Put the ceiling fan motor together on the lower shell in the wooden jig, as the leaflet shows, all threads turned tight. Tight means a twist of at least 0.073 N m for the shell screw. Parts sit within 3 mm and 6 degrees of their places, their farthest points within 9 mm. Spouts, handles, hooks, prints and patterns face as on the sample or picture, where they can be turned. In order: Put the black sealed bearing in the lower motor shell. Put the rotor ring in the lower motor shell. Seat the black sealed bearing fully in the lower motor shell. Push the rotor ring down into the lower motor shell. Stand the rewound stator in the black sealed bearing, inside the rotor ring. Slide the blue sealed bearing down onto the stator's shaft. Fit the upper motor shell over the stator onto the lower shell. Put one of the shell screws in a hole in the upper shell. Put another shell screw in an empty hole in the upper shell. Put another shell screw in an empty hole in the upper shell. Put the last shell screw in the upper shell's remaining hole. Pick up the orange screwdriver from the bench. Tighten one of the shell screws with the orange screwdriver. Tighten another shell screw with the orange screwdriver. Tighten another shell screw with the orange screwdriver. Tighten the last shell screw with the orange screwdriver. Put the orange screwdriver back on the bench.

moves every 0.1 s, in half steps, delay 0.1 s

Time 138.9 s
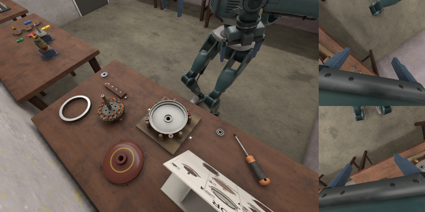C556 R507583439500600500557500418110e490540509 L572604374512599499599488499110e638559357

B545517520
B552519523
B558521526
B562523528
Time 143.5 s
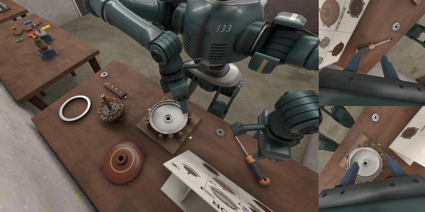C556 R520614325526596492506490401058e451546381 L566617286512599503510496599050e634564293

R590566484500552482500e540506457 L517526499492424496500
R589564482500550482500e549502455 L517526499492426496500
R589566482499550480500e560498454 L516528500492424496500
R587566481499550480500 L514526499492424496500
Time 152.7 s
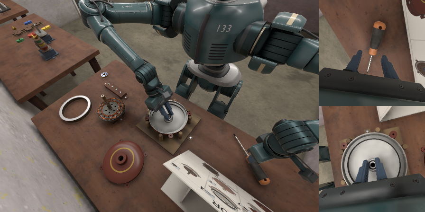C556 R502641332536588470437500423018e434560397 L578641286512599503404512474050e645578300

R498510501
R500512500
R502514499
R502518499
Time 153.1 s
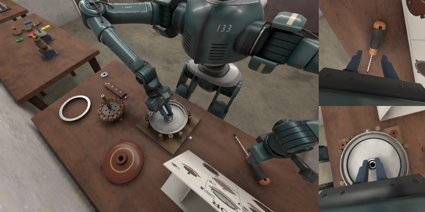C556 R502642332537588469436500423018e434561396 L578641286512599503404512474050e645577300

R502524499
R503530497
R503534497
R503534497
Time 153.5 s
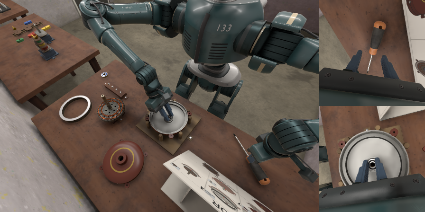C556 R502643332537588469436499423018e434562396 L578641286512599503404512474050e645577300

R503536497
hold
R503532497
R502524499
R502516499e505500491
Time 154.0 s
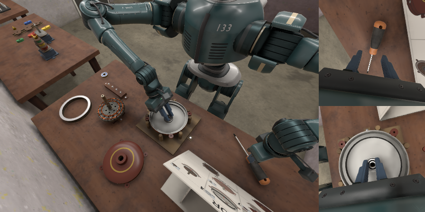C556 R502643332537588469436499423018e434562396 L578641286512599503404512474050e645578300

R500508500
R500504500
hold
hold
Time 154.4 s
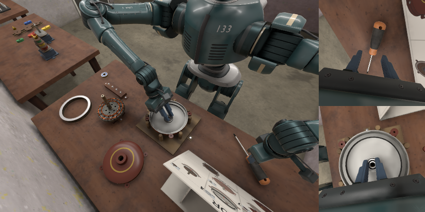C556 R502643332536588470436500423018e435561396 L578641286512599503404512474050e645578300

R500484500500500500518
R497464500
R481440495503508500500
R460434492507520499500
R428450484510536497500
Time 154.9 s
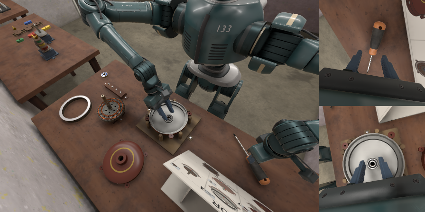C556 R499634331535589470434501425036e434556401 L578641286512599503404512474050e645578300

R401474480513548497500e492484540
R387488478516552497500e492488535
R387490478514554499500
R388490480514554499500
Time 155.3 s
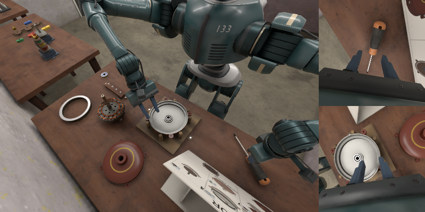C556 R479629327527591468413509451036e432554408 L578641286512599503404512474050e645578300

R387492481514554499500
R389494484516554497500
R387496488516556497500
R388500496516556497500
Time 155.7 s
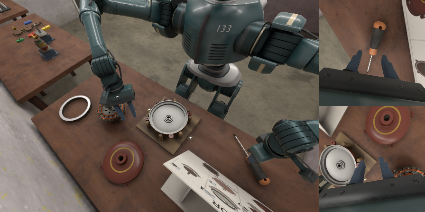C556 R453627323515594471401514495036e432554410 L578641286512599503404512474050e645578300

R387504504516554500500e503496495
R388512511516554500500
R390516517514556499500e493520498
R392522526514556499500
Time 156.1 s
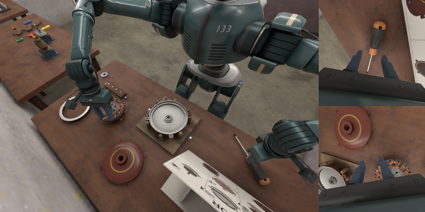C556 R433628325507597477406514530036e431556409 L578641286512599503404512474050e645578300

R396526533514554499500
R397528535516554497500e494530492
R400528535516552497500e494536487
R398530536516552500500
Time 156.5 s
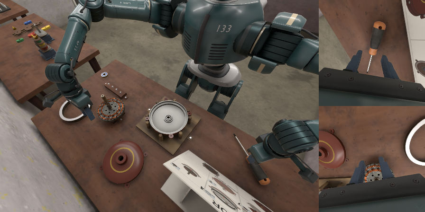C556 R411634331502599486425511566036e430562408 L578641286512599503404512474050e645578300

R399528538516554500500
R403528535514552499500
R413532532512546498500
R441536520508530501500
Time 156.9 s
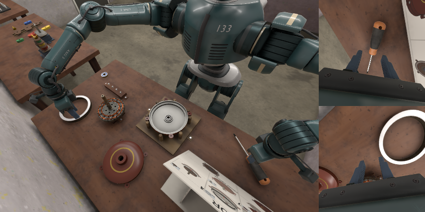C556 R390640339501600497455503589036e431570400 L578641286512599503404512474050e645578300

R472536510504514502500
R491524502501504502500
hold
R499500498
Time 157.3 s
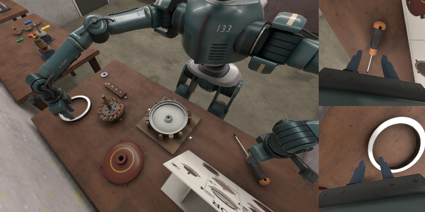C556 R385646341500600500464500593036e432575397 L578641286512599503404512474050e645578300

hold
R500502500
R499516498
R495530497500500497500
R496540495
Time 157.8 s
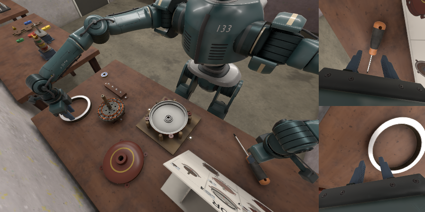C556 R384648341500600500464500593036e432578395 L578641286512599503404512474050e645578300

R499544496
R499540498
R500532500
R500518500
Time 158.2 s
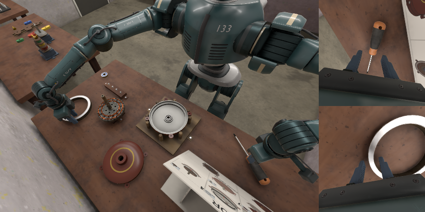C556 R384657340502600500464500593036e434584392 L578641286512599503404512474050e645578300

hold
hold
hold
R500500500500500500464
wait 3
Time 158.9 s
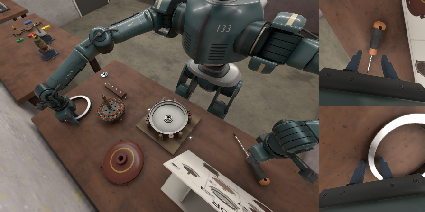C556 R384658340501600500464500593036e434584392 L578641286512599503404512474050e645578300

hold
hold
hold
hold
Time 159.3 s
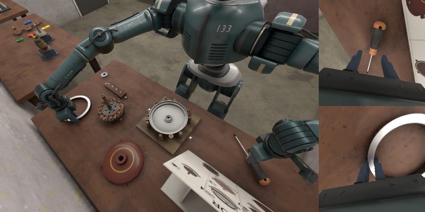C556 R384658340501600500465500593014e434584392 L578641286512599503404512474050e645578300

R498496501496500498500
R498486501491500495500
R497472503481502492500
R497456505471502490500
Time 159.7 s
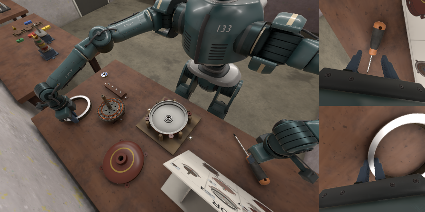C556 R384657340503600497465504593014e432582396 L578641285512599503404513474050e645578300

R496448508466500487500
R496446511463500486500
R494442515463500486500
R491442518462500485500
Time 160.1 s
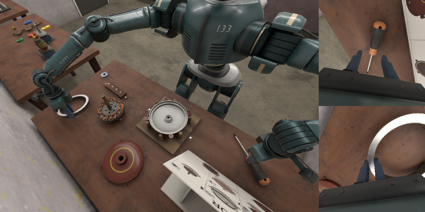C556 R383646342512595472466530589014e427577413 L578641285512599503404512474050e645578300

R491446520463500483500
R492450525466502487500
R491454528466502487500
R488454530463502486500
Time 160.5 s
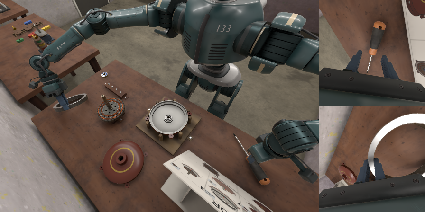C556 R381636346521583448472556578014e425579426 L578641285512599503404513474050e645578300

R488458533465500485500
R487462534466500487500
R500456531471498490500
R521438526481494492500
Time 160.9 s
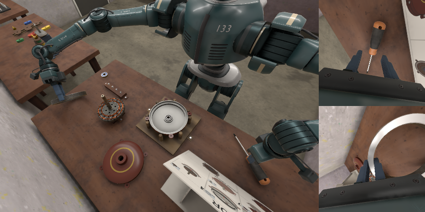C556 R378628353528564428479577560014e425582435 L578641286512599503404513474050e645578300

R554430526492488496500
R587444527499482498500e513472577 Le501500502
R608462531500478500500
R613470532500476500500
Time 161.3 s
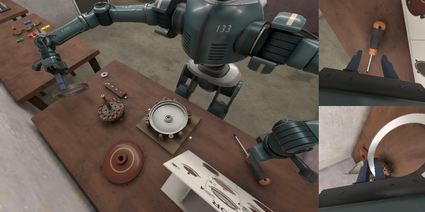C556 R392617359537558427476582552014e428578450 L578641286512599503404512474050e645578300

R612470533501474502500
R612470533501474502500
R613470532501474502500
R613470532500474500500
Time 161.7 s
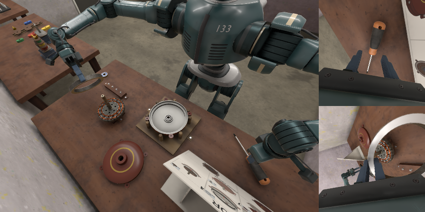C556 R418611366550558436465581546014e433578463 L578641286512599503404513474050e645578300

R614470526500474500500
R616472519501474502500
R617474505501472502500
R616478491501472502500
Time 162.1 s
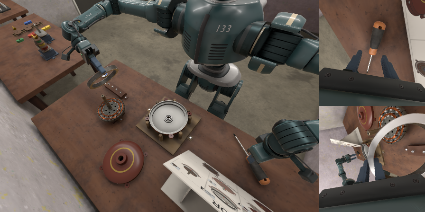C556 R439606370560558445458582540014e436579469 L578641286512599503404513474050e645578300

R611482472501472502500
R606486455501472502500e473486447
R598488443501474502500e466476427
R594488434501476502500
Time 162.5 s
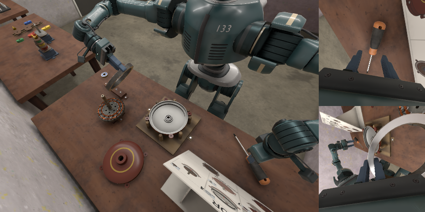C556 R462604364570558458451582531014e431576459 L578641286512599503404513474050e645578300

R591490431500476503500
R591492428500476503500
R590492427500476503500
R588492428501476502500e492478373
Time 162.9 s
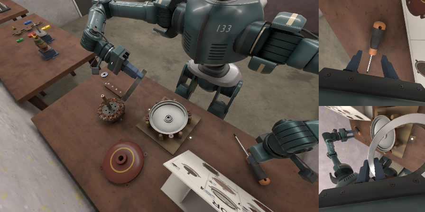C556 R481602350576558471446581521014e426573437 L578641286512599503404513474050e645578300

R588492428501476502500e502480369
R583492430500478503500e513482376
R571502442500482503500e516490396
R547518462500488503500e514500432
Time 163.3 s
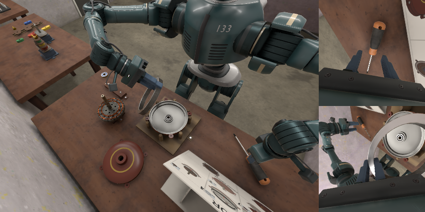C556 R498602336580558484443581511014e427570412 L578641285512599503404513474050e645578300

R520522481e508508465
Re503506487
hold
R498496501
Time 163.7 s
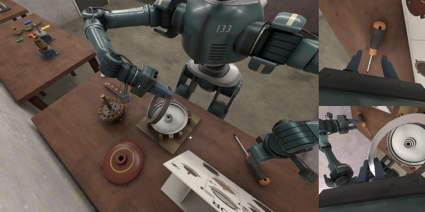C556 R503605332580558487442581510014e428572408 L578641285512599503404513474050e645577300

hold
R503502500501500504500
R508508501502500512500
R517518502504500520500
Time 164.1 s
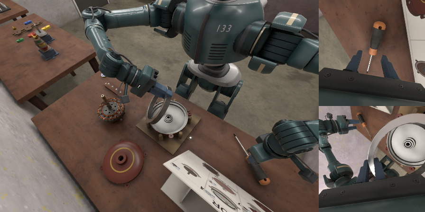C556 R503606332579560487441580510014e428571407 L578641285512599503404513474050e645577300

R524528501504500530500
R526534500505500535500e524450460
R524534498505500535500e530446455
R523530497505500532500e533450455
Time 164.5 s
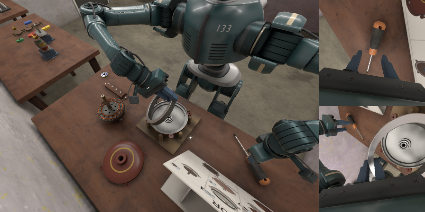C556 R509614332564576489425565513014e433562400 L578641285512599503404513474050e645578300

R523530497507500533500e539450450
R523532497505500535500e545450448
R522536498505500537500e552446447
R519538498505500537500e563446444
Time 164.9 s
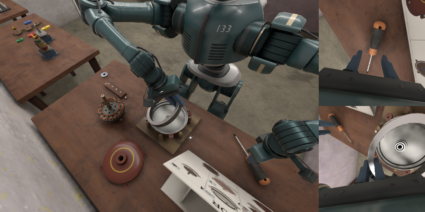C556 R514622331545589493412546515014e441553389 L578641285512599503404513474050e645578300

R516538497507500538500e569452442
R513538497507500538500e573458444
R509536498506500536500e569468449
R507530499504500533500e566474457
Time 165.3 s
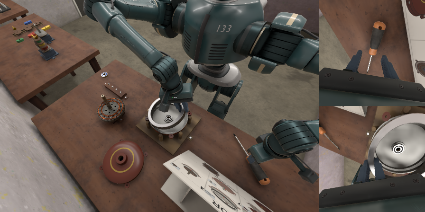C556 R517631331522597497404523517014e454546378 L578641285512599503404513474050e645578300

R504522499503500526500e553482467
R503512500502500519500e539486478
R498502501e521490491
Re510492497
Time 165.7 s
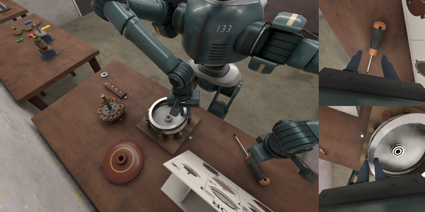C556 R518635331511599498402511517014e462544373 L578641285512599503404513474050e645578300

hold
hold
hold
R500494500501500507500
R501494502
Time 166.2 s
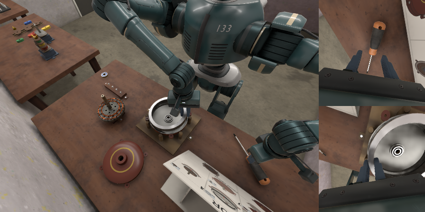C556 R518635331511599498402512517014e462544373 L578641285512599503404513474050e645578300

hold
hold
hold
R497504503502500509500
R496512501502500512500
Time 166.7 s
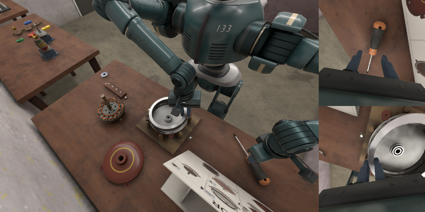C556 R518636331510600498402510517014e463544372 L578641286512599503404513474050e645577300

R498516501501500514500
R500512500501500514500
R500510500502500512500
R497506500
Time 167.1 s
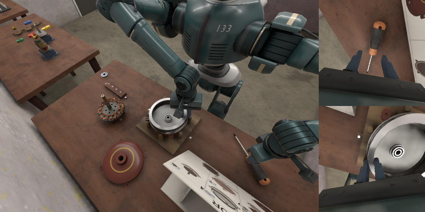C556 R518639331503600499402503517014e467544369 L578641285512599503404512474050e645577300

R498502501501500507500
hold
hold
R498496501500500503500
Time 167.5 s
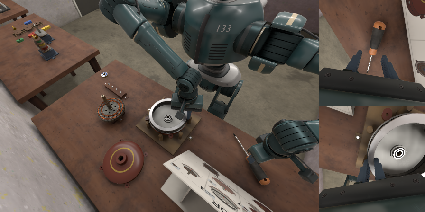C556 R518640331502600500401502517014e468544369 L578641285512599503404512474050e645577300

hold
hold
R497496500501500504500
R499496498504500505500
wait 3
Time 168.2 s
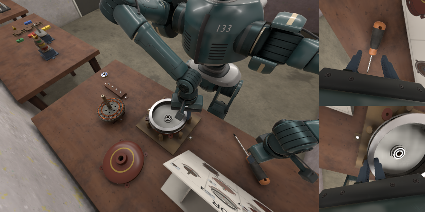C556 R518640331501600501401501517014e468544368 L578641286512599503404513474050e645578300

R500500500500500500512
hold
R498500501
hold
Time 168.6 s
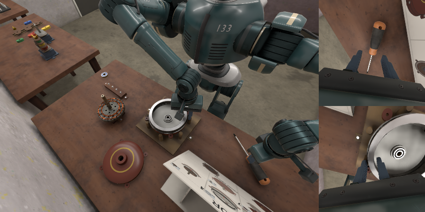C556 R518640330502600500401502517026e468544369 L578641286512599503404512474050e645577300

hold
R500500500
R500488500
R500472500
R481466505
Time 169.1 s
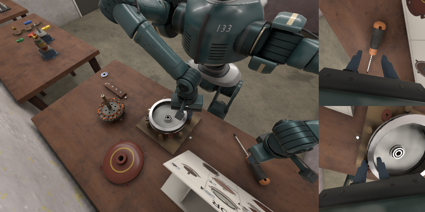C556 R518638330501600501401501517026e467543369 L578641286512599503404512474050e645577300

R448474509
R423492513500500503500
R415510515e453496541
R433524513
